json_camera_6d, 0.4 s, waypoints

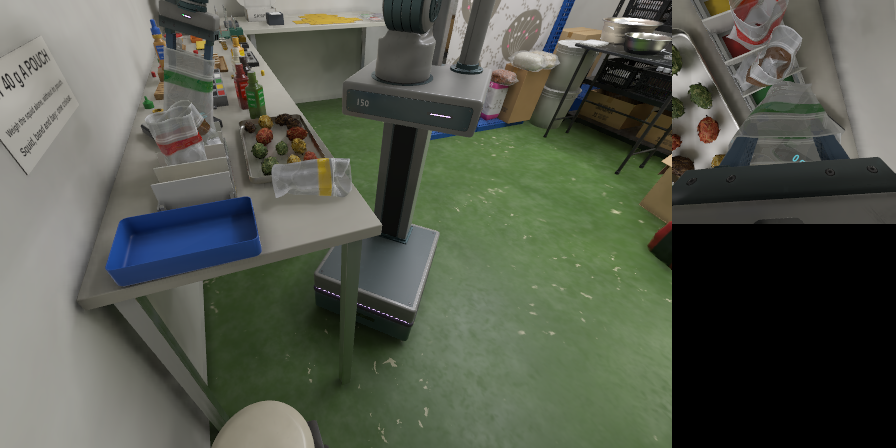R -341 -363 714, -28 78 56, -96 -19 -21, 64. Base. Camera 1236, 0 -75 -66
{"arm": {"position": [-0.341, -0.363, 0.714], "rotation": [0.056, 0.590, -0.805, -0.960, -0.191, -0.207], "gripper": 0.064}, "base": [0.000, 0.000, 0.000]}

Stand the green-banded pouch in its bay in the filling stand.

{"arm": {"position": [-0.349, -0.343, 0.729], "rotation": [0.051, 0.603, -0.796, -0.973, -0.149, -0.176], "gripper": 0.067}, "base": [0.000, 0.000, 0.000]}
